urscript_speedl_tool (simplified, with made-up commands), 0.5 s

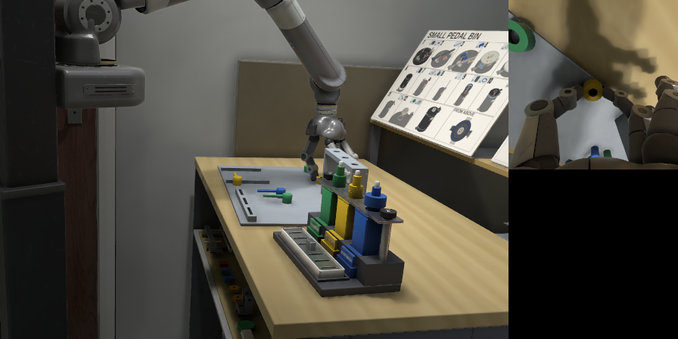R 223 381 1520, 4 100 -3, 73 -6 -68, 31, tips 0 -29 176, 30 110 168, 0 25 177, -30 110 168. Base. Camera 1234, 2 24 97, 100 -6 0

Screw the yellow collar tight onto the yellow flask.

speedl(in_tool([0.000, 0.001, -0.021, 0.00, 0.00, 0.00]), a=5)
rq_move(227)
set_thumb([0.000, -0.008, 0.003])
set_index([0.000, -0.024, 0.013])
set_middle([0.000, 0.010, 0.003])
set_ring([0.000, -0.022, 0.012])
set_base([0.000, 0.000, 0.000])
